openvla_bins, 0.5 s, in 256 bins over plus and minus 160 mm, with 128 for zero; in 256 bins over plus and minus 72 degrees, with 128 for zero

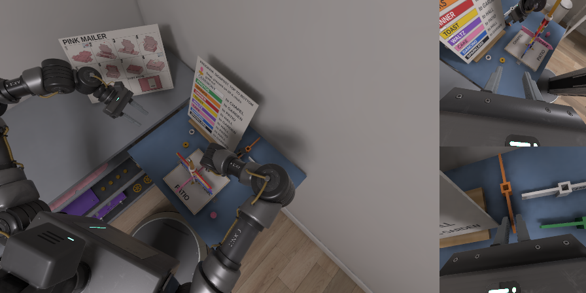R 80 59 980, 40 -5 92, 69 67 -26, 16. L -305 -111 813, 65 51 56, -36 86 -37, 44. Base. Camera 961, 2 -38 -92

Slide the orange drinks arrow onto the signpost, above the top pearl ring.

128 132 138 128 128 128 36 128 128 128 128 128 128 102 128 128 128
